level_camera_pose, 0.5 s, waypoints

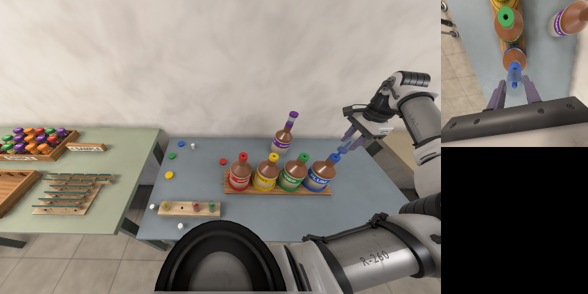R 488 405 385, 0 100 0, -5 0 100, 35. Base. Head 0 48. Camera 1463, 0 74 67, 100 0 0
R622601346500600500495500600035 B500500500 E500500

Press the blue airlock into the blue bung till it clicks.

R622607347500600501495499600026 E497495
